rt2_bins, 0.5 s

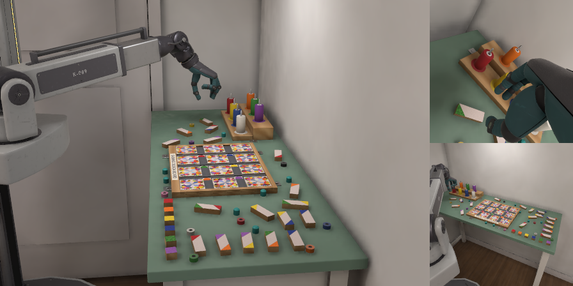R 489 561 112, 1 0 -100, 87 49 1, 37, tips 15 21 122, 24 74 123, 6 73 123, -8 32 78, -18 33 71. Base. Camera 814 -1173 557, -16 93 -34, 99 17 0

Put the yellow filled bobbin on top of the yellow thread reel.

0 92 106 79 128 129 149 154 128 128 128 128 128 128 128 128 128 128 128 128 128 128 128 128 128 128
